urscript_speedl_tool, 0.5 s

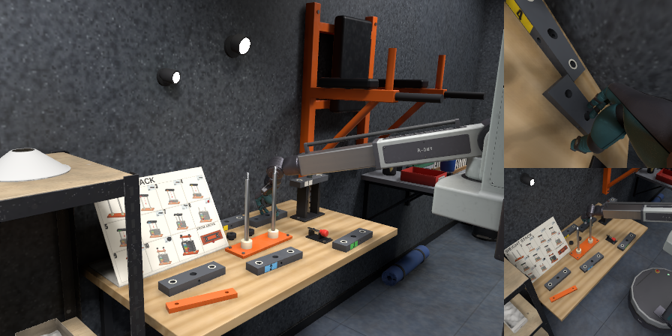R 81 542 1633, 34 93 14, -70 16 70, 55, tips 15 9 126, 17 88 123, 5 69 120, -8 30 74, -17 31 65. Base. Camera 586, 0 21 98, 100 -2 0

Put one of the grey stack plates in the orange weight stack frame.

speedl(in_tool([-0.001, 0.000, -0.002, -0.02, 0.02, -0.01]), a=5)
rq_move(1)
set_thumb([-0.002, -0.006, -0.005])
set_index([0.005, 0.007, -0.002])
set_middle([0.003, 0.007, -0.003])
set_ring([0.000, 0.003, 0.005])
set_little([0.000, 0.000, 0.002])
set_base([0.000, 0.000, 0.000])
